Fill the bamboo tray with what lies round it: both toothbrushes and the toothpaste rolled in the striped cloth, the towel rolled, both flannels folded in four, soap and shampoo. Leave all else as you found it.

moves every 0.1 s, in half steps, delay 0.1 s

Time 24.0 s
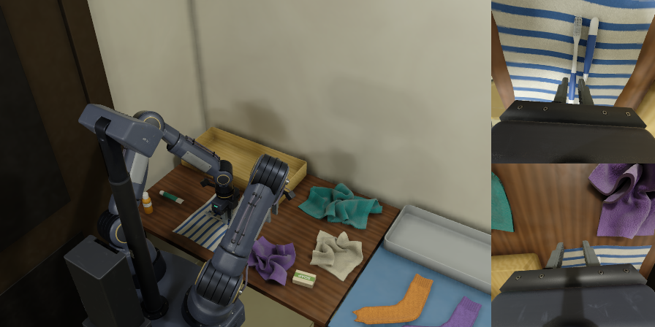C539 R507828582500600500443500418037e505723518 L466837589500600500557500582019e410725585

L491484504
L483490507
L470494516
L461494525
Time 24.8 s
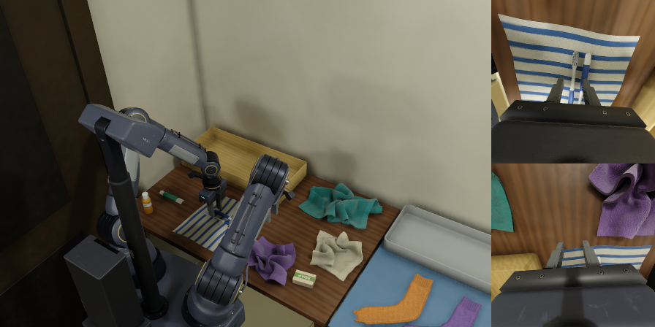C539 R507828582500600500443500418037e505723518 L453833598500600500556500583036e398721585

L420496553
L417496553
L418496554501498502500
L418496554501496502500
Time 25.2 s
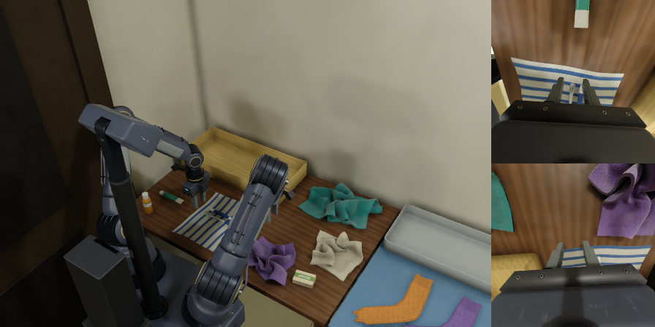C539 R507828582500600500443500418037e505723518 L437832609500600500554500584036e387719585

L418496554500496500500
L422496552500496500500
L427496548
L435496543
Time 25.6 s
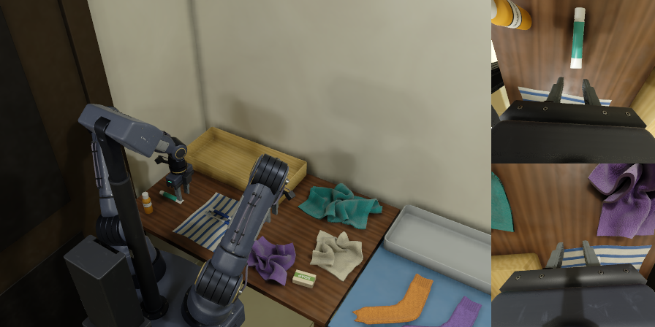C539 R507828582500600500443500418037e505723518 L420832620500600500552500585036e377719585

L443498537502498499500
L450498530
L462498522501498502500
L474498515501498502500
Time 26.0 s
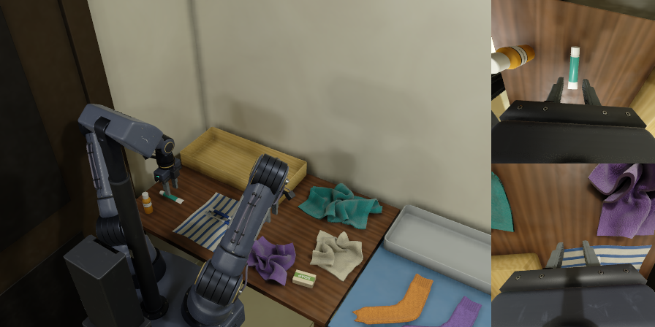C539 R507828582500600500443500418037e505723518 L409832628501600500551500586036e371720584

L486502507
L491508504
L494516502
L496520501
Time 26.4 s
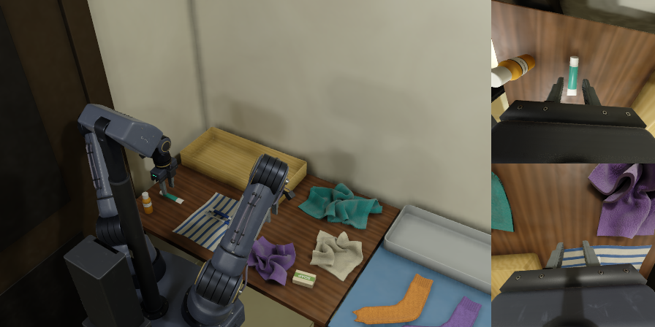C539 R507828582500600500443500418037e505723518 L406833630500600500551500586036e370720585

L496524501
L494528499
L494528499500498500500
L497524499
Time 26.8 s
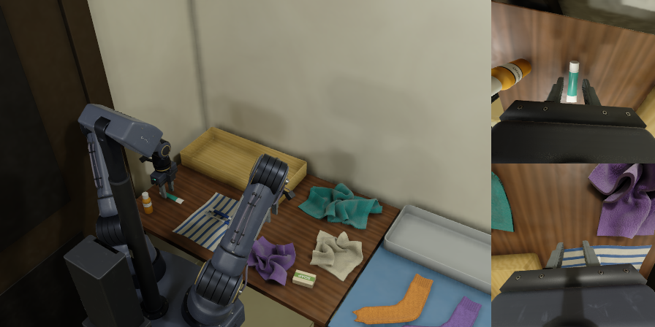C539 R507828582500600500443500418037e505723518 L405839630500600500550500586036e371722588

L497516499
L499510498
hold
hold
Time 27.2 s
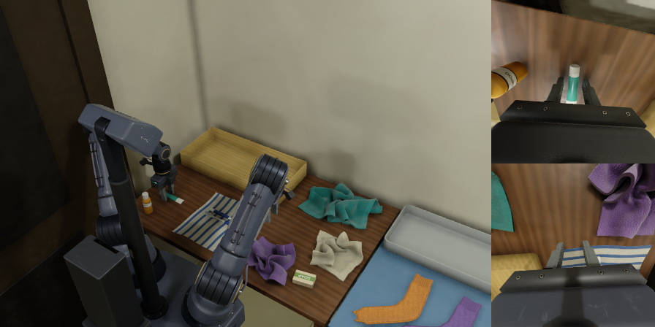C539 R507828582500600500443500418037e505723518 L404842631500600500550500587036e371724590

hold
L499498498500500500497
hold
hold
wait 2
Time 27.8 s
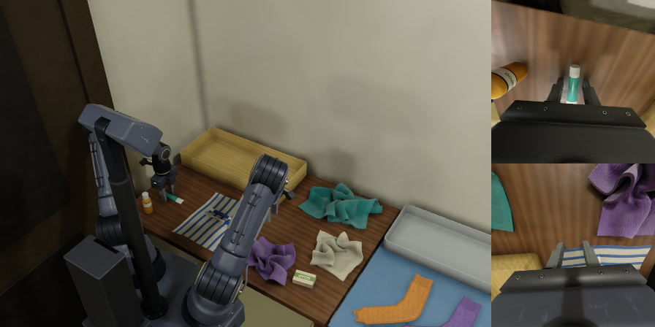C539 R507828582500600500443500418037e505723518 L404842631500600500550500587033e371724590

L502498499500500500497
hold
L501498497500500500497
hold
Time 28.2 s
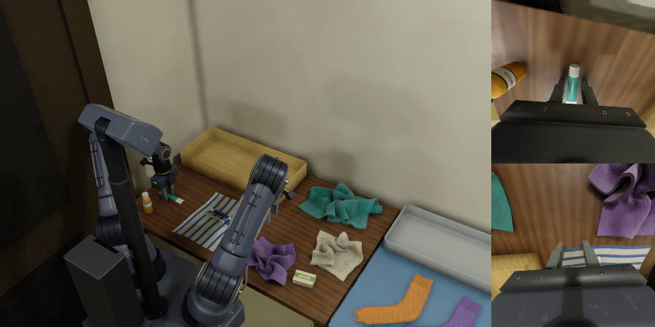C539 R507828582500600500443500418037e505723518 L404842631500600500550500587027e372725590

L499498498500500500497
hold
L499498498500500500497
hold
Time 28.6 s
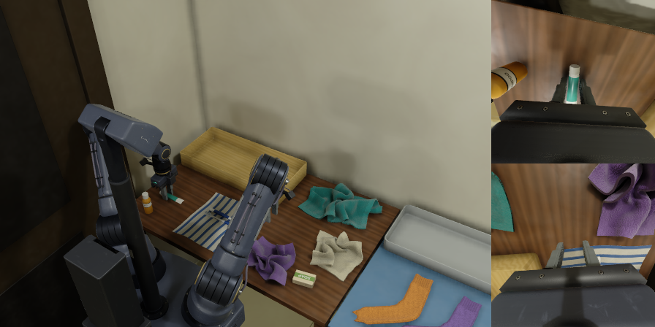C539 R507828582500600500443500418037e505723518 L404842631500600500550500587021e372725590

L501498497500500500497
hold
hold
L499500498502500499497
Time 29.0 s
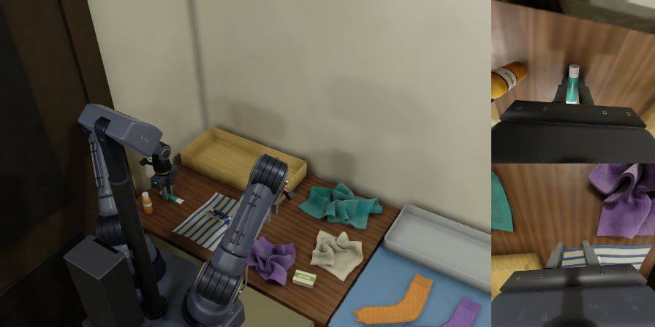C539 R507828582500600500443500418037e505723518 L404842631500600500550500587020e372725590

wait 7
L501500497
hold
hold
hold
hold
hold
L501494497
L502488496
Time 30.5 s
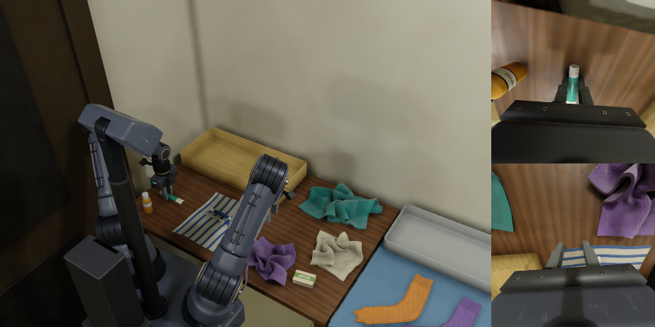C539 R507828582500600500443500418037e505723518 L404842631500600500550500587019e371724590

L505478497
L505472497
L507472495
L508476494
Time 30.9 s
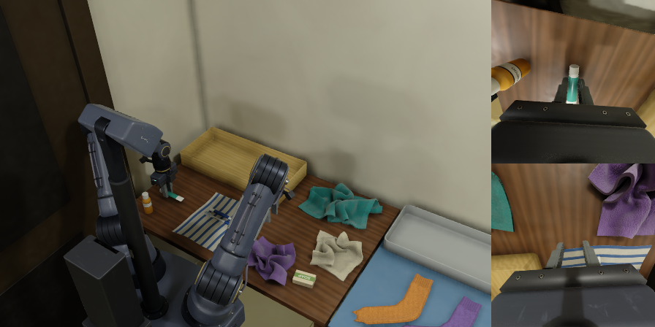C539 R507828582500600500443500418037e505723518 L405838630500600500550499587019e371723588

L513484491
L518488487
L528490481498502501500
L536490475
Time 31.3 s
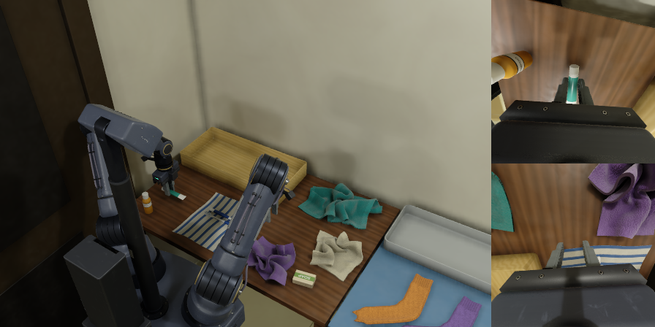C539 R507828582500600500443500418037e505723518 L408835628500600500550500587019e371721586

L547492470500502500500
L554494465500502500500
L563494461500504500500
L566492459
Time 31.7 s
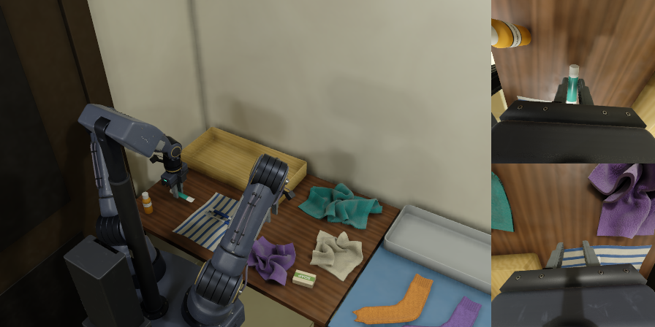C539 R507828582500600500443500418037e505723518 L418834622500600500551500586019e375720586

L570492457500502500500
L572494453500504500500
L572494453
L570494454500504500500
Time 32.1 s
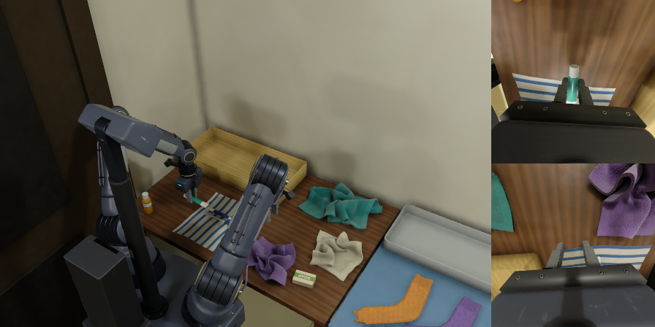C539 R507828582500600500443500418037e505723518 L433832613500600500554500584019e383720586

L571496455
L568496458500504500500
L565496460
L559496462e536510507
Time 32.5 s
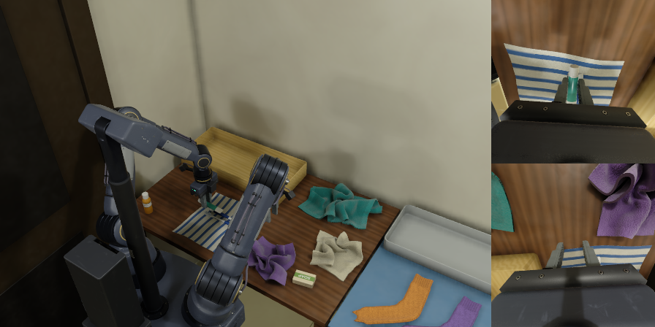C539 R507828582500600500443500418037e505723518 L448832605499600500556501583019e392720586

L549496466499502498500
L541498472
L533498477500502500500
L525498483
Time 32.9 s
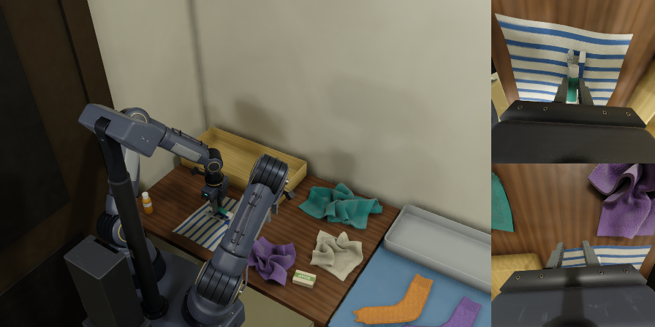C539 R507828582500600500443500418037e505723518 L458832598500600499556501583019e399722587

L515502490
L507510493
L504516495
L504520495
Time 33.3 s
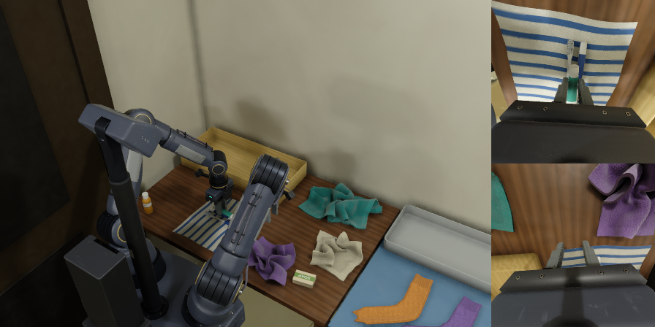C539 R507828582500600500443500418037e505723518 L461833596499600499557501582019e402723587

L504524495
L502524496
L502518496
L501512497
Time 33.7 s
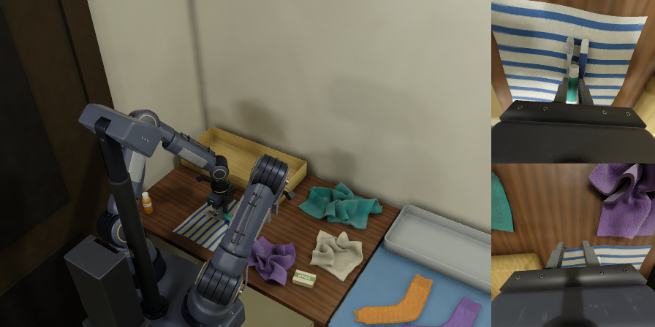C539 R507828582500600500443500418037e505723518 L462838596499600499557501582019e405725588

L499506498
hold
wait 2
L500498500502500499513
hold
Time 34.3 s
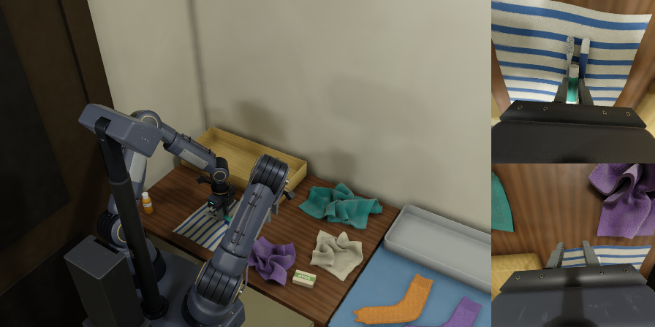C539 R507828582500600500443500418037e505723518 L462839596499600499557501582019e407726589

hold
hold
hold
hold
